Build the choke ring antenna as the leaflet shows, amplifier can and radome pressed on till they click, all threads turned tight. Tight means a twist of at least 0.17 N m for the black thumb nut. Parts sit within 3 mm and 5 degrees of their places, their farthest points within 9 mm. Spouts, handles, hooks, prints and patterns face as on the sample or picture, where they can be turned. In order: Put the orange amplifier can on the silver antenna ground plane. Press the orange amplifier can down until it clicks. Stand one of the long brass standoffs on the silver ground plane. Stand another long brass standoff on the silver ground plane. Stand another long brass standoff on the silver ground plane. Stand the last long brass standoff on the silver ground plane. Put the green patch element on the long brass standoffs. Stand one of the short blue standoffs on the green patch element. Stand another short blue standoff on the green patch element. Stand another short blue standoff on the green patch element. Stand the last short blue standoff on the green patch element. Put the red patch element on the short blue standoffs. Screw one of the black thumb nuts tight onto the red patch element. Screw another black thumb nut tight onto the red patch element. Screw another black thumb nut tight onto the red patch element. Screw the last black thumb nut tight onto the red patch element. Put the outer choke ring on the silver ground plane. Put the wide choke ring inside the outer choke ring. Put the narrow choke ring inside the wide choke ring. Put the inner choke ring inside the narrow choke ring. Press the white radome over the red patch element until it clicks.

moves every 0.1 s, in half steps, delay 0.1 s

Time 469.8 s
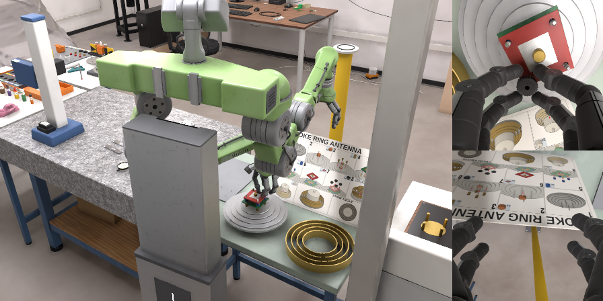C530 R586697646500600500412500547100t518442646i518558647m482558647r482442647e549660583 L529752607500600500450500587010t519513646i518487646m482486647r482513646e456703588

L498498500500376500500
L497500497500376500500
L497498497500374500500
L499500498500374500500
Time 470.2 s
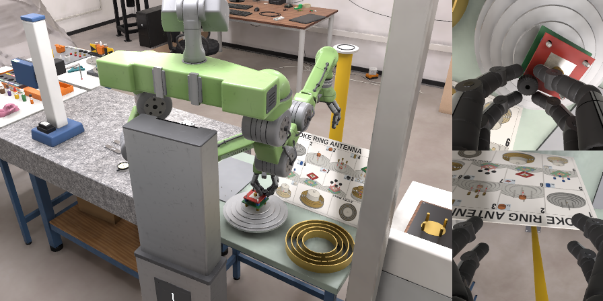C530 R586697646500600500412500547100t518442646i518558647m482558647r482442647e549660583 L529752607500600500401500517011t519514646i518487646m482486647r482513646e455699587

L498500500500374500500e500490500
L498498500502376500500
L498498500502376500500
L499498498500376498500
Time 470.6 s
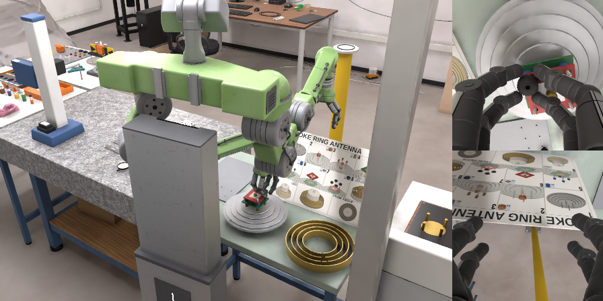C530 R586697646500600500412500547100t518442646i518558647m482558647r482442647e549660583 L529752607499600500432500427011t519514646i518487646m482486647r482513646e455695587

L497500497500376498500
L497498497500374500500
L498498500500376500500
L498500500500376500500
